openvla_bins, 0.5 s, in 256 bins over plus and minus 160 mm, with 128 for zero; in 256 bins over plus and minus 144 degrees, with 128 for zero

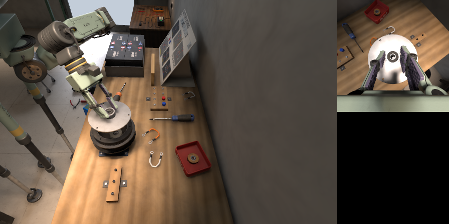R -202 -11 609, 45 80 40, -53 60 -60, 37. Camera 636, 7 -68 -73

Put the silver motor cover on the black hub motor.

127 134 132 128 128 128 59
